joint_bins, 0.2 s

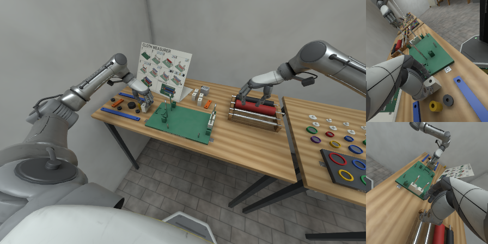R joints 76 51 -56 96 108 -70 -33, 657 -97 183, 0 0 -100, 0 100 0, 40, tips 14 23 135, 25 79 136, 6 79 135, -11 79 131. L joints 36 65 -18 86 105 -92 -67, 598 452 61, 1 0 -100, -6 100 0, 18, tips 16 -35 134, 26 -69 135, 6 -69 135, -11 -68 131. Torso joints 692. Base. Camera 131 30 540, 63 24 -73, 35 -94 0

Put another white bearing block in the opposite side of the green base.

128 128 128 128 128 128 128 99 128 128 128 128 128 128 128 128 128 128 128 128 136 129 130 140 134 123 143 7 128 128 128 128 128 128 128 128 128 128 128 128 128 128 128 128
